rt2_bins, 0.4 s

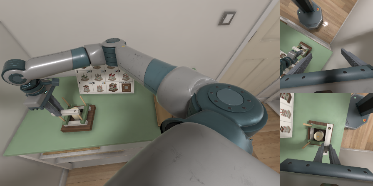R 615 14 965, -1 0 -100, -75 66 1, 21. L 562 291 1240, 0 0 -100, 0 100 0, 128. Base. Head -46 50. Camera 110 -53 1485, 44 -46 -77, -72 -70 0

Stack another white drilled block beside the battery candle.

0 128 128 89 128 128 128 254 128 128 128 128 128 128 0 128 128 128 128 128
